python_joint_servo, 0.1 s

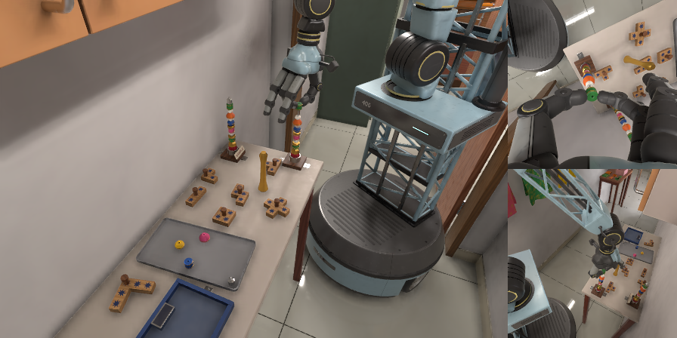R joints 14 -2 -2 139 7 37 -27, 453 -87 906, 12 5 -99, 99 11 12, 15, tips 0 -21 158, 30 95 176, 0 18 160, -30 95 176. Torso joints 348. Base. Camera 1022 551 1357, -42 -65 -63, -84 55 -1
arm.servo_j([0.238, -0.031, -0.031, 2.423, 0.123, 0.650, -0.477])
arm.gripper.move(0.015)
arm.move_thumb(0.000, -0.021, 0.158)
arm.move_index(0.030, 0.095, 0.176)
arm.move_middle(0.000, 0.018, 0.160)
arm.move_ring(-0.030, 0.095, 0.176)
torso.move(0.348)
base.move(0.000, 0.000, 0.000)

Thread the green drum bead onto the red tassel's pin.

arm.servo_j([0.238, -0.014, -0.031, 2.434, 0.129, 0.623, -0.483])
arm.gripper.move(0.001)
arm.move_thumb(0.000, -0.017, 0.156)
arm.move_middle(0.000, 0.013, 0.158)
arm.move_ring(-0.030, 0.094, 0.176)
